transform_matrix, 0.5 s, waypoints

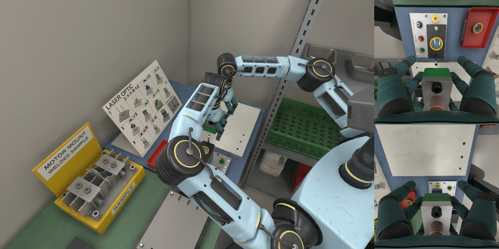R 536 -36 207, 0 -1 -100, -89 -45 0, 78, tips 19 -47 131, 19 47 131, -19 33 132, -19 -33 132. L 481 74 207, 1 -1 -100, 89 45 1, 77, tips 18 47 131, 19 -47 131, -19 -33 132, -19 34 132. Base. Camera 80 473 825, 56 -41 -72, -59 -81 0
right matrix: 0.453 -0.892 0.004 0.536 -0.892 -0.453 -0.006 -0.036 0.007 0.000 -1.000 0.207; gripper: 0.078; thumb: 0.019 -0.047 0.131; index: 0.019 0.047 0.131; middle: -0.019 0.033 0.132; ring: -0.019 -0.033 0.132
left matrix: -0.451 0.893 0.012 0.481 0.893 0.451 -0.012 0.074 -0.016 0.005 -1.000 0.207; gripper: 0.077; thumb: 0.018 0.047 0.131; index: 0.019 -0.047 0.131; middle: -0.019 -0.033 0.132; ring: -0.019 0.034 0.132
base: 0.000 0.000 0.000

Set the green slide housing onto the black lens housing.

right matrix: 0.454 -0.891 0.000 0.495 -0.891 -0.454 -0.002 0.046 0.002 0.001 -1.000 0.195; thumb: 0.019 -0.047 0.130; middle: -0.019 0.010 0.127; ring: -0.019 -0.010 0.127
left matrix: -0.451 0.893 0.003 0.441 0.892 0.451 -0.009 0.155 -0.009 -0.002 -1.000 0.196; gripper: 0.078; thumb: 0.018 0.047 0.132; middle: -0.019 -0.010 0.127; ring: -0.019 0.011 0.127
